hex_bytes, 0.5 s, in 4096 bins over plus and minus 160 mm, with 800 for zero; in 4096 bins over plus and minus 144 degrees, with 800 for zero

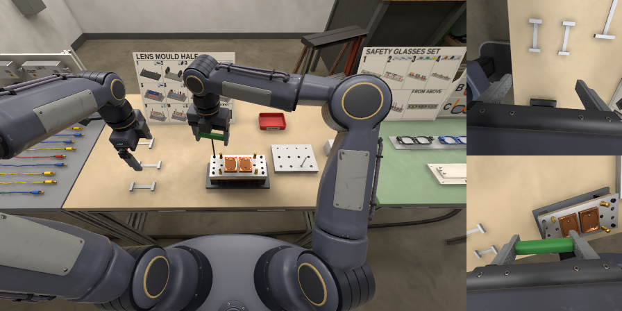R -68 467 390, 0 100 0, 98 0 -21, 83. L -278 468 343, 0 100 0, 0 0 100, 110. Base. Head 0 55. Camera 655, 0 82 57, 100 0 0

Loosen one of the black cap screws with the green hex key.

8008057FE7FD7FAB7A5D1800800800800800800000800800800800800
